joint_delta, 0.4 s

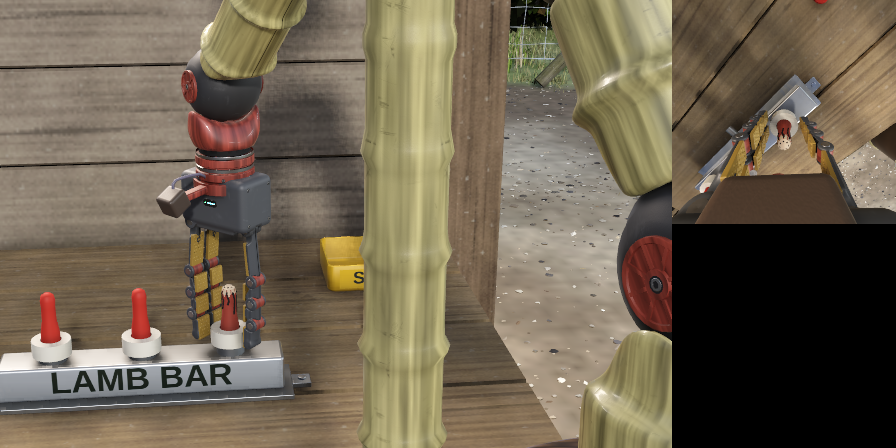R joints -34 34 28 73 0 45 67, 585 377 81, 0 0 -100, -54 -84 0, 51. Torso joints 281. Camera -577 209 604, 94 4 -33, 4 -100 0

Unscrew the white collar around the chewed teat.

R500499500500500502746484
